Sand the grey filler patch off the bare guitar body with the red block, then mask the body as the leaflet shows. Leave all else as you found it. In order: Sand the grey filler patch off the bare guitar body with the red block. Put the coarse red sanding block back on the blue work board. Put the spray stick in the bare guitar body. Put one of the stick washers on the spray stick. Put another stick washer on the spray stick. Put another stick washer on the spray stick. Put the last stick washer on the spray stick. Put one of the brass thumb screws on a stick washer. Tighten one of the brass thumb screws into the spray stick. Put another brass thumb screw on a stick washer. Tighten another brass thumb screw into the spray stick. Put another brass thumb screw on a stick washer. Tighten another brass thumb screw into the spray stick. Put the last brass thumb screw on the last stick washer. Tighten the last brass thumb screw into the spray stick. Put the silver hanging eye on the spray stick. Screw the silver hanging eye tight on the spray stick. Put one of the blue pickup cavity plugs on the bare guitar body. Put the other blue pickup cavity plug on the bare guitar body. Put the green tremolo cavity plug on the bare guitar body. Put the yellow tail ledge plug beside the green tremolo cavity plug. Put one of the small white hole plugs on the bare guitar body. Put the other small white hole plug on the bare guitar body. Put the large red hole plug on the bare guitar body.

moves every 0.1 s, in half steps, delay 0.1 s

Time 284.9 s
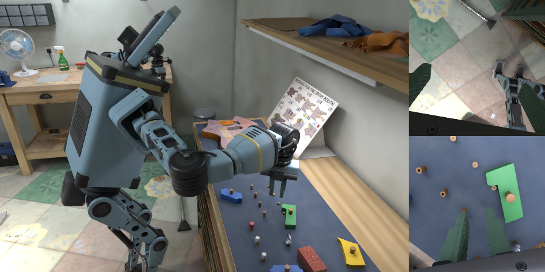C527 R556655434500600500596500473022e489606403 L431633661501600500550500414110e356595663

R508502388498452500500
R510506394500452500500
R507514412500462500500
R505522436498474500500
R503524462
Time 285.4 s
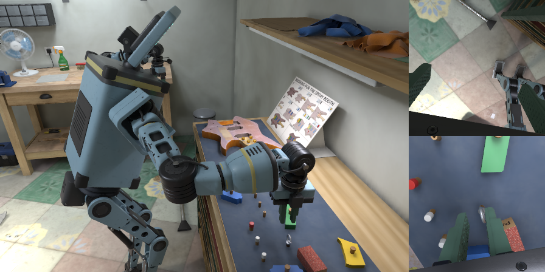C527 R558657407500600501599500511022e483609400 L431633660501600500550500414110e356595663

R502524484
R502516494
hold
hold
hold
R504512500500498498500
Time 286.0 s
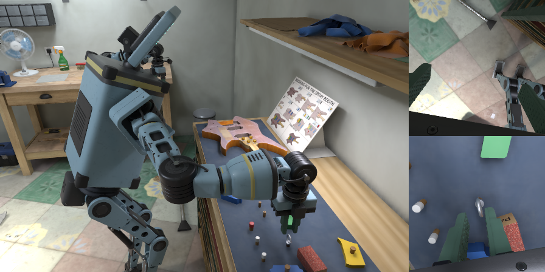C527 R558661403500600500599500514022e482609400 L431633661501600500551500414110e357595663

R506528500
R506538498500498500500
R504538498e502504502
R500530500e504510502
R500520500e498504500
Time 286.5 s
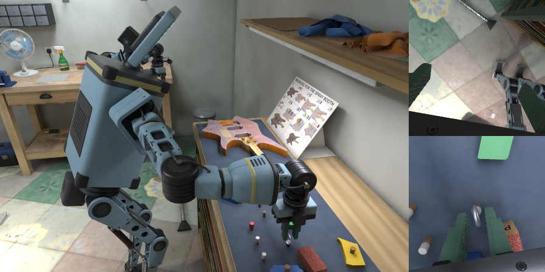C527 R559668403500600500599500516022e483609400 L431633661501600500550500414110e357595663

R500510500
hold
hold
hold
R500500500500500500478
hold
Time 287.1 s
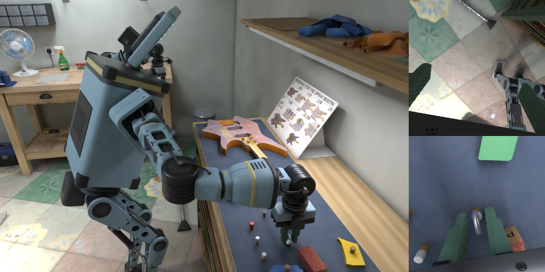C527 R559671403500600500599500516022e483610400 L431633661501600500550500414110e357595663

hold
hold
hold
hold
R500476500
R500452506
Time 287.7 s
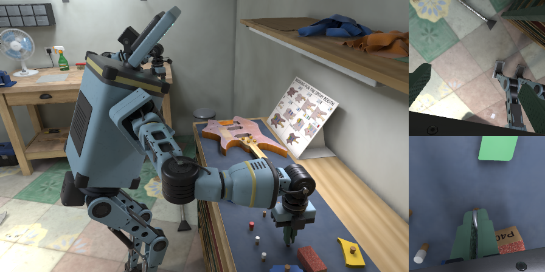C527 R559671403500600500599500516005e483610400 L431633661501600500550500414110e357595663

R500440532
R501440562
R503458588
R505482604502502500500
R504496610
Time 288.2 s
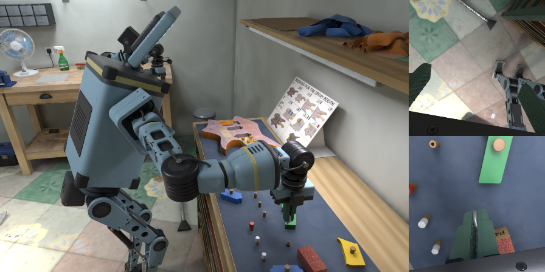C527 R560658412501600499599499516005e485607401 L431633661501600500551500414110e357595663

R502500610500502502500
R502500610500502500500
R502500612502502500500
R504500610502502500500
R504498610
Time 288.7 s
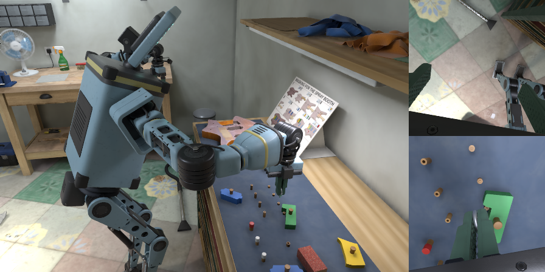C527 R561657445500600500599500513005e495602406 L431633661501600500550500414110e357595663

R502498612500502500500e555466545
R502500612
R504500612
R502502610502502500500
R502496610
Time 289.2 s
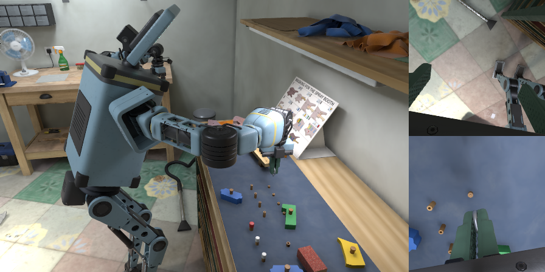C527 R562657475500600499599500512005e510595419 L431634661500600500551500414110e356594663

R502498608502502500500
R503498594
R501500574e531460558
R501500550e519460544
R502496532
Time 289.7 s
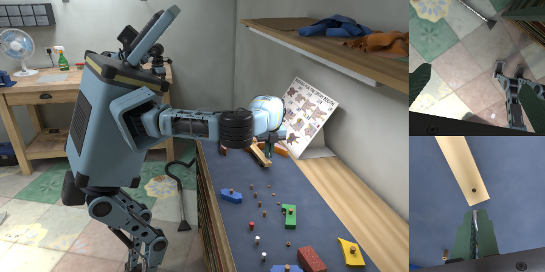C527 R562656499500600500599500510005e522589437 L431633661501600500550500414110e356594663

R500498516
R500500504
hold
hold
R498502500500502500500
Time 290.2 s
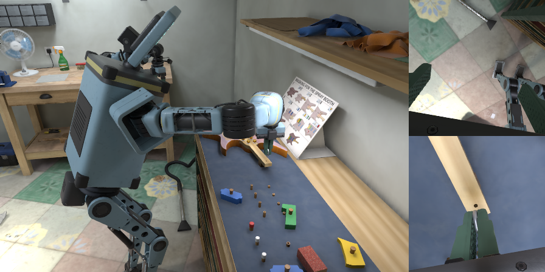C527 R562656505500600500599500510005e524587441 L431633661501600500550500414110e357595663

R498508500
R498510500
R498512500
R500512500
R500512500
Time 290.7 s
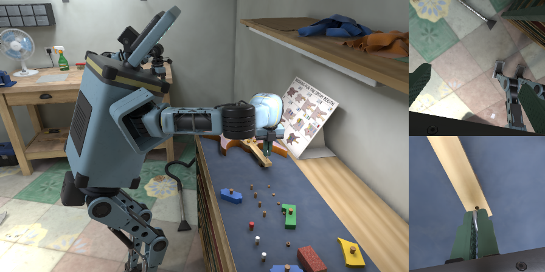C527 R562658505500600500600500509005e524588441 L431633661501600500550500414110e357595663

R500510502
R500510502
R500508500
R500506500
R500506500
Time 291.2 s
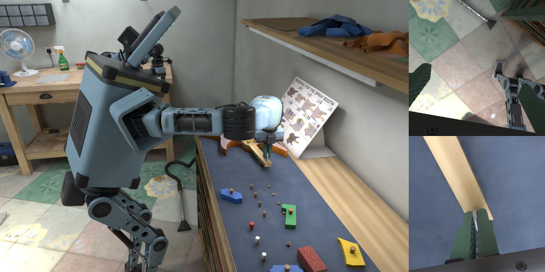C527 R562661506500600500600500509005e524589441 L431633661501600500550500414110e357595663

R500508500
R500508500
R500506500
R500506500
hold
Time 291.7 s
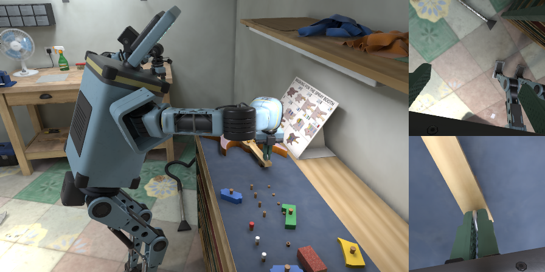C527 R562662505500600500600500509005e525589442 L431633661501600500550500414110e357595663

hold
R500506500500508500500
R500506500500546500500
R500504500500588500500e500492502
R500504500502608500500
R500504500502614498500
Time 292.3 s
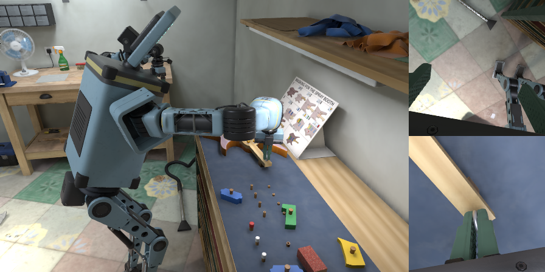C527 R562662505500600500597500477005e525589442 L431633660501600500550500414110e357595663

R500504500500614498500e500498500
R500504500502614498500
R500504500502614498500e500496500
R500504500502612498500
R498504500502612498500e500494500
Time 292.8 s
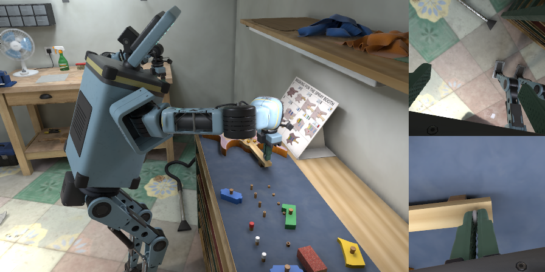C527 R562662505500600500538500407005e525588442 L431633661501600500550500414110e357595663

R498504500500614498500
R498504500500614498500
R498504502502614498500e502494502
R498504502502614498500
R500504502500614500500
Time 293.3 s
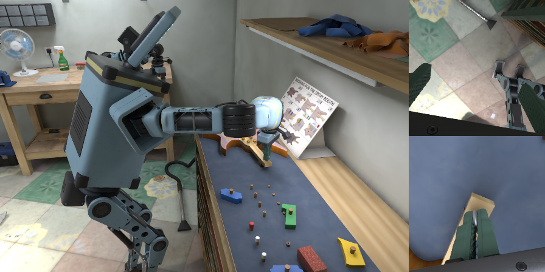C527 R562663505500600500439500421005e524587442 L431633660501600500550500414110e357595663

R500504502500612500500e502498502
R500504502502606498500
R500504502502568498500
hold
hold
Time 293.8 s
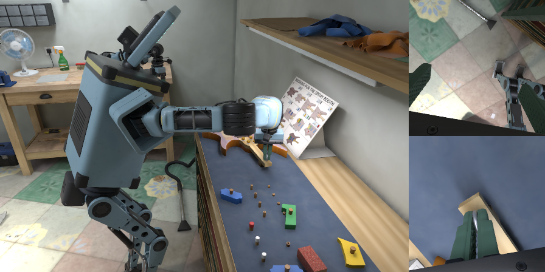C527 R562663505500600500400500507005e524586443 L431633660501600500550500414110e356595663

hold
R500500500500500500500
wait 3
R500500500500500500536
hold
hold
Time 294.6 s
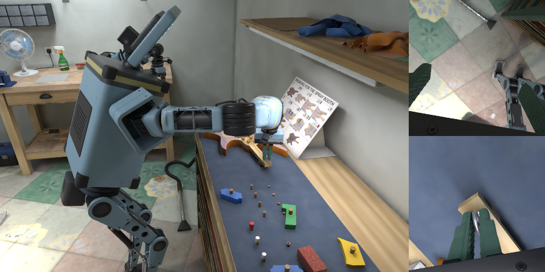C527 R562663505500600500401500512016e524586442 L431633661501600500551500414110e356595663

hold
hold
hold
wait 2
R500500502500482500500
R500500502500438500500
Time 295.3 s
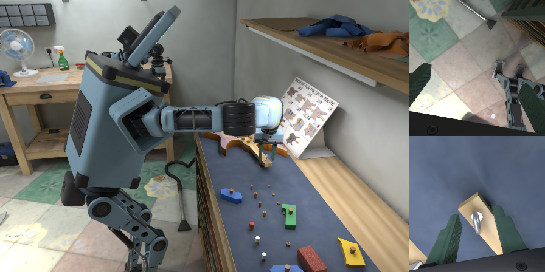C527 R562663505500600500401500512041e524586442 L431633661501600500550500414110e356595663

R500500502500400500500e500504498
R500500500500386500500
R500500500500384500500
R500500500498384500500e500504498
R500500500498382500500
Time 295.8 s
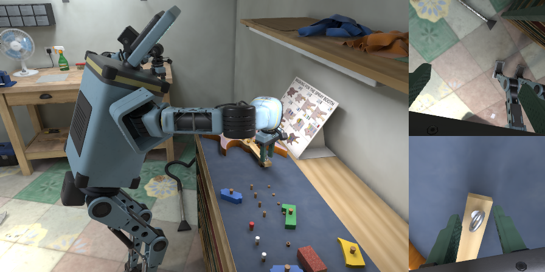C527 R562663505500600500433500426041e524588442 L431633661501600500550500414110e356595663

R500500502498382500500e500500500
R500502500498384500500
R500500500500384500500e500498500
R500500500500384502500
R500498500498382502500
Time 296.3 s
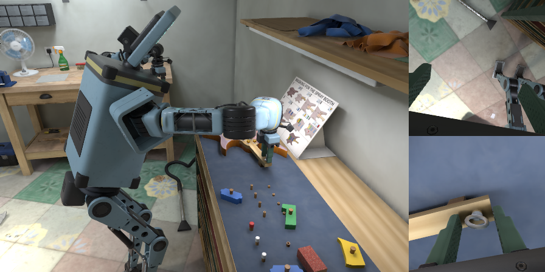C527 R562663505500600500534500406041e524588442 L431633661501600500550500414110e356595663

R500500500498382500500
R500502500500384500500e500504498
R500500500500384500500
R500500500498382500500e500500500
R500500500498382500500
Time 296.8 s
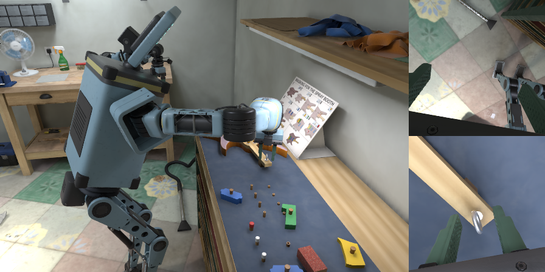C527 R562662505500600501599500487041e524590441 L431633661501600500550500414110e357595663

R500500500498384500500e500500500
R500500500500384500500
R500500500500384500500e500500500
R500502498498384500500
R500500500498382500500
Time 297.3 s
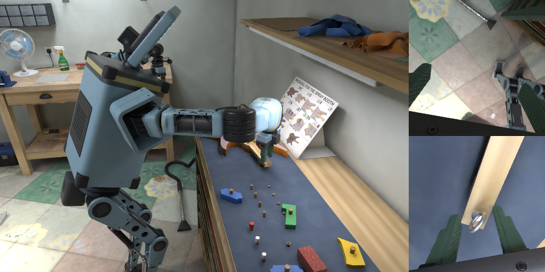C527 R562663505500600500558500582041e524590441 L431633661501600500551500414110e357595663

R500500500500382500500e500500500
R500500500500384500500
R500500500500384500500
R500502500498384502500
R500500500500402500500e500498500
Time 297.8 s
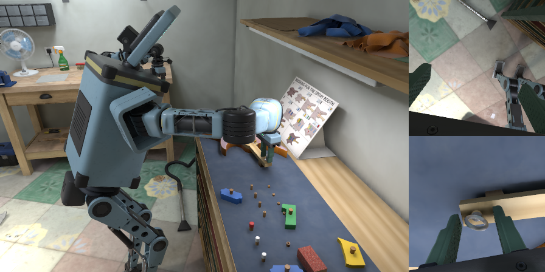C527 R562663505500600500454500589041e524591441 L431633661501600500550500414110e356594663

R500500500500446500500
R500498500500482500500
hold
hold
R500500500500502500460
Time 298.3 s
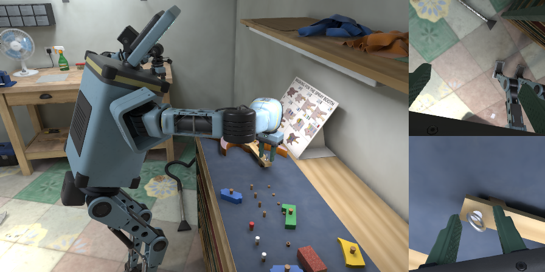C527 R562662505500600500426500567041e524591441 L431633661501600500550500414110e356595663

hold
hold
hold
hold
hold
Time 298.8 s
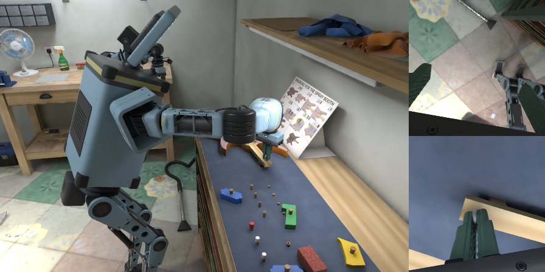C527 R562662505500600500427500568005e524591441 L431633660501600500550500414110e356595663

hold
hold
R500502502500548500500
R500502502500596500500
R500502502500614498500e500498500
R500502500500616498500
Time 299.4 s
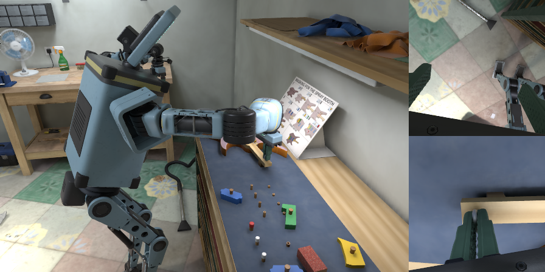C527 R562662505500600500464500593005e525591441 L431633660501600500550500414110e356595663

R500502502502618498500e500498500
R500502502502618498500
R500502502500618498500e500494502
R500502500500618500500
R500502500500616498500e500492502
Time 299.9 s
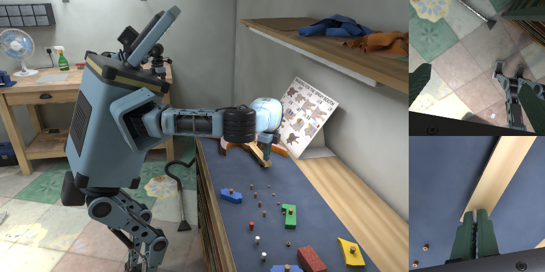C527 R562663505500600500557500582005e525591441 L431633660501600500551500414110e356595663

R500502500500616498500
R500502500500616500500
R500502500502616500500e500496500
R500502500502618498500
R500502500500618498500
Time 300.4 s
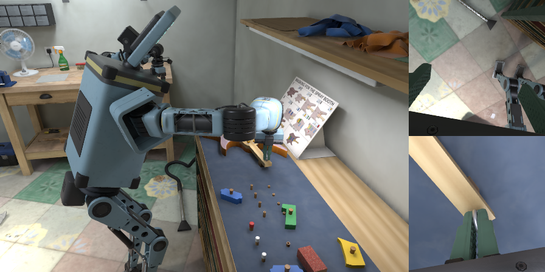C527 R562663505500600500599500488005e525589442 L431633661501600500550500414110e356595663

R500502500502616500500e500498500
R500502500502616498500
R500502500500616498500e498494498
R500502500502616498500
R500502500502618498500e500492502
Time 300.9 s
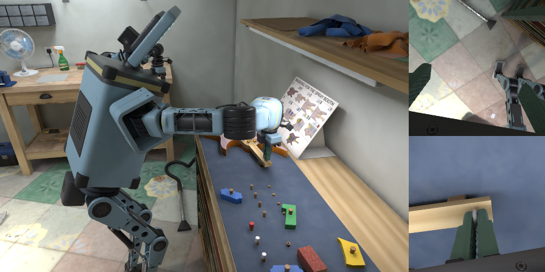C527 R562663505500600500536500407005e525589442 L431633661501600500551500414110e357595663

R500502500500618498500
R500502500500616498500
R500502500500616498500e500496500
R500502500500616498500
R500502500500618498500
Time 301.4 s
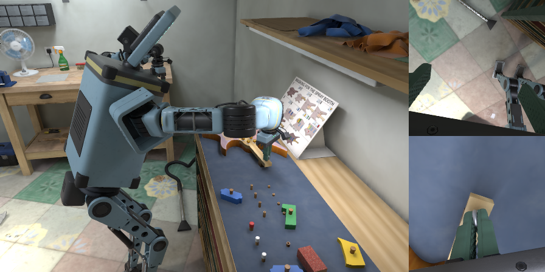C527 R562663505499600500426500433005e524587442 L431633661501600500550500414110e356595663

R500502500500618498500e500494500
R500502500500608498500
R500502502500568498500
hold
R500502502500504500500
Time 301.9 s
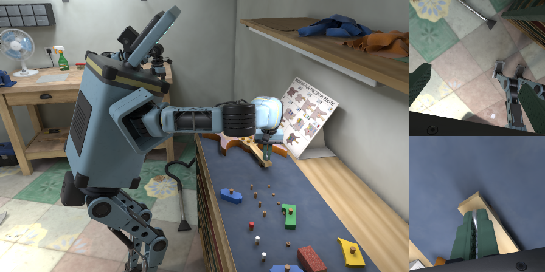C527 R562663505500600500401500511005e524587442 L431633660501600500550500414110e357595663

hold
hold
R500500500500500500500
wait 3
R500500500500500500536
hold
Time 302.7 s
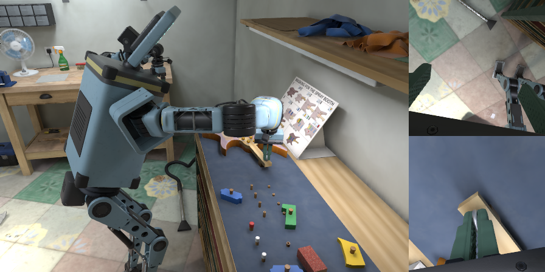C527 R562663505500600500401500512005e524587442 L431633661501600500551500414110e356595663

hold
hold
hold
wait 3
R500500500500496500500
R500502502500460500500e500516496 Le500500500
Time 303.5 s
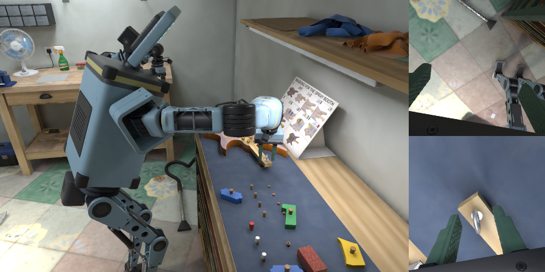C527 R562663505500600500401500512041e524587442 L431633661501600500550500414110e356595663

R500502502500414500500
R500502500498390500500
R500500500498384500500
R500500500500382500500e500500500
R500500500500382500500
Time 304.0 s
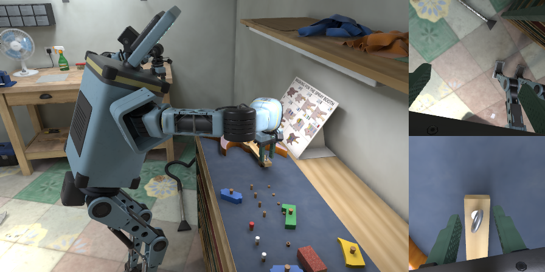C527 R562663505500600500419500442041e525590442 L431633661501600500550500414110e356595663

R500500500500384500500
R498502500498384500500e500506498
R500500500498382500500
R500500500498382500500e502498504
R500500500498384500500
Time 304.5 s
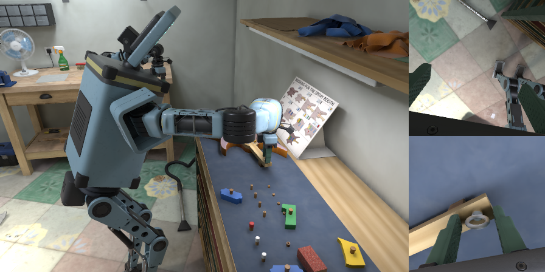C527 R562663505500600500514500401041e525591441 L431633661501600500550500414110e357595663

R500500500500384500500
R500500500498384502500e500500500
R500500500498384500500
R500500502498382500500
R500500500500382500500e500500500
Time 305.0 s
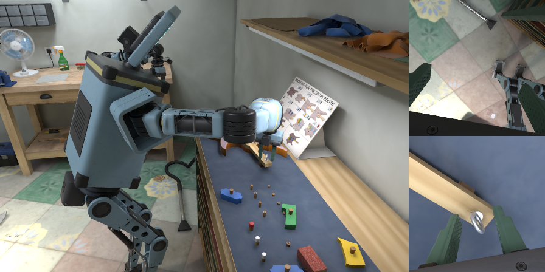C527 R562663505500600500594500466041e525591441 L431633661501600500550500414110e357595663

R500500498500384500500
R500500500498384500500
R500502500498384500500
R502498502498382500500e500500500
R500500498498382500500
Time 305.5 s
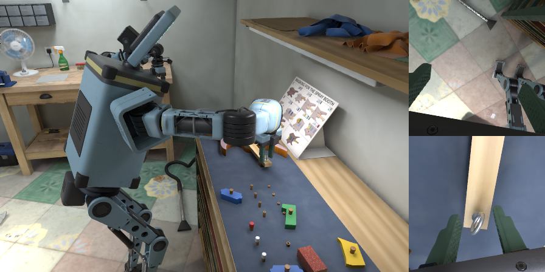C527 R562663505500600500580500559041e525593441 L431633661501600500550500414110e356595663

R500500500498384500500e500498500
R500502500498384500500
R500500500500384500500
R500500500500384502500e500500500
R500500500498386502500
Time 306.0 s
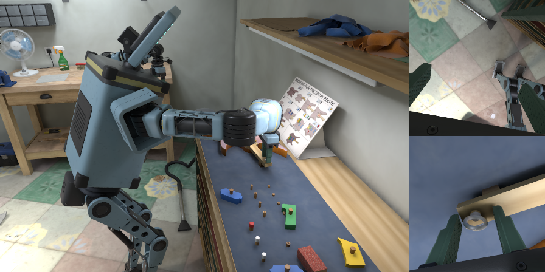C527 R562663505501600500474500597041e525593441 L431633661501600500550500414110e357595663

R500498502500422500500
R500500500500468500500
hold
hold
R500500500500500500460
